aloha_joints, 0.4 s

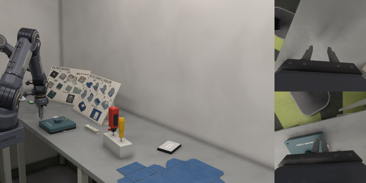R joints -39 47 -16 112 -11 32 59, 387 -36 70, 0 0 -100, 38 93 0, 8. L joints -3 49 5 88 -31 50 -47, 529 155 77, 0 0 -100, 96 27 0, 50. Torso joints 588. Base. Camera -678 -1422 651, 82 52 -24, 55 -84 4
[-0.050, 0.853, 0.079, 1.533, -0.543, 0.869, -0.817, 0.46, -0.679, 0.820, -0.286, 1.952, -0.197, 0.561, 1.029, 0.07, 0.588, 0.000, 0.000, 0.000]

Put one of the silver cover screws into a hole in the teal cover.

[-0.050, 0.853, 0.079, 1.533, -0.543, 0.869, -0.817, 0.46, -0.678, 0.828, -0.286, 1.956, -0.197, 0.549, 1.031, 0.05, 0.588, 0.000, 0.000, 0.000]
